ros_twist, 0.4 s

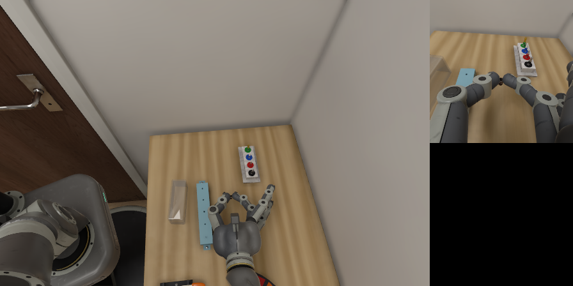R 491 -80 83, 36 83 -43, 92 -39 3, 4, tips 0 -15 175, 30 108 170, 0 12 177, -30 108 170. Camera 354 -250 763, 22 45 -87, 90 -44 0

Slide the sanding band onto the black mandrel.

twist: {linear: {x: 0.199, y: 0.106, z: 0.020}, angular: {x: 0.00, y: 0.00, z: -0.11}}
gripper: {position: 0.000}
thumb: {thumb_x: 0.000, thumb_y: 0.000, thumb_z: 0.000}
index: {index_x: 0.000, index_y: -0.006, index_z: 0.004}
middle: {middle_x: 0.000, middle_y: 0.000, middle_z: 0.000}
ring: {ring_x: 0.000, ring_y: -0.008, ring_z: 0.003}
